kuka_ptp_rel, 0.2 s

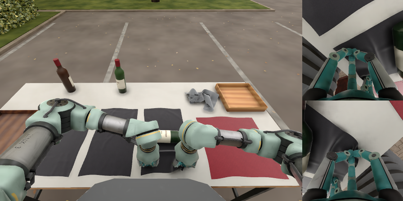R joints 54 37 -83 124 95 -114 -58, 351 -136 839, 0 0 -100, -100 0 0, 0, tips 0 -5 143, 5 6 142, -9 1 143. L joints 70 16 -102 113 -145 99 71, 353 12 843, 0 0 -100, 100 -1 0, 0, tips 0 4 148, 6 -5 148, -5 -5 148. Torso joints 433. Base. Head 0 45. Camera 107 -1 1471, 71 0 -71, 0 -100 0

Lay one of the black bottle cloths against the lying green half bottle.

R: PTP_REL {A1 0.47, A2 0.51, A3 0.08, A4 0.43, A5 0.59, A6 -0.05, A7 -0.03}
R: GRIP(12.3)
R: SET_thumb({thumb_x 0.0, thumb_y 1.2, thumb_z -0.7})
L: PTP_REL {A1 -0.17, A2 -0.30, A3 -0.09, A4 0.06, A5 -0.24, A6 0.11, A7 0.33}
L: GRIP(35.8)
L: SET_thumb({thumb_x 0.0, thumb_y 45.5, thumb_z 10.1})
L: SET_index({index_x 40.1, index_y -22.8, index_z 14.9})
L: SET_middle({middle_x -40.2, middle_y -23.7, middle_z 15.0})
